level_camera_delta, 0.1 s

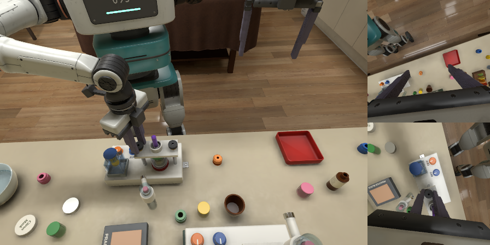R -157 501 347, 0 100 0, 44 0 90, 27. L 218 301 507, 0 100 0, 99 0 -17, 128. Base. Camera 663, -3 76 65, 100 4 0

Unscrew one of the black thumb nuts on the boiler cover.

R500500499500500500511 L500500500 B500500500
